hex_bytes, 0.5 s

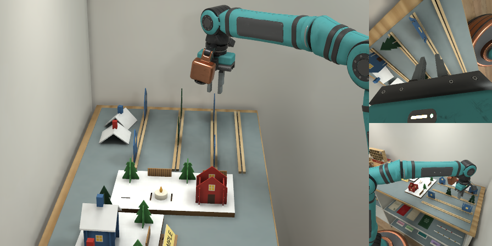R 110 748 1800, 0 100 -1, 94 0 -35, 24. Base. Camera 893, 1 44 90, 100 -2 0

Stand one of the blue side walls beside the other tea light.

A3B7669967FE8074B2C7B800800800
